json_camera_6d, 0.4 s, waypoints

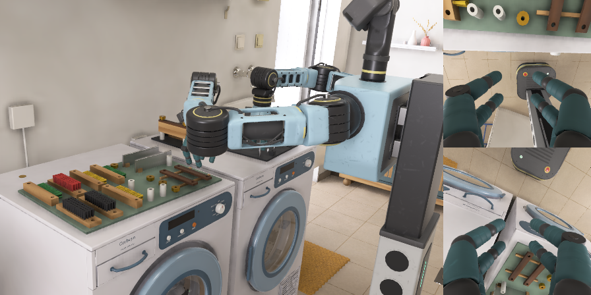R 122 -10 1442, -6 95 31, -21 29 -93, 33, tips 19 -24 131, 19 25 131, -19 25 131, -19 -26 131. L -61 34 1268, -5 95 30, 60 -21 77, 41, tips 19 28 131, 19 -28 131, -19 -28 131, -19 28 131. Base. Camera 1420, 6 -95 -30
{"right": {"position": [0.122, -0.010, 1.442], "rotation": [0.975, 0.118, -0.186, -0.213, 0.287, -0.934], "gripper": 0.033, "thumb": [0.019, -0.024, 0.131], "index": [0.019, 0.025, 0.131], "middle": [-0.019, 0.025, 0.131], "ring": [-0.019, -0.026, 0.131]}, "left": {"position": [-0.061, 0.034, 1.268], "rotation": [-0.799, -0.225, 0.558, 0.599, -0.212, 0.772], "gripper": 0.041, "thumb": [0.019, 0.028, 0.131], "index": [0.019, -0.028, 0.131], "middle": [-0.019, -0.028, 0.131], "ring": [-0.019, 0.028, 0.131]}, "base": [0.000, 0.000, 0.000]}

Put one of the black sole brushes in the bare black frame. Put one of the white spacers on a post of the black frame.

{"right": {"position": [0.123, -0.011, 1.442], "rotation": [0.976, 0.121, -0.183, -0.211, 0.288, -0.934], "gripper": 0.028, "thumb": [0.019, -0.023, 0.131], "index": [0.019, 0.023, 0.131], "middle": [-0.019, 0.023, 0.131], "ring": [-0.019, -0.024, 0.131]}, "left": {"position": [-0.061, 0.034, 1.268], "rotation": [-0.799, -0.225, 0.558, 0.599, -0.212, 0.772], "gripper": 0.043, "thumb": [0.019, 0.030, 0.130], "index": [0.019, -0.030, 0.131], "middle": [-0.019, -0.030, 0.131], "ring": [-0.019, 0.030, 0.131]}, "base": [0.000, 0.000, 0.000]}
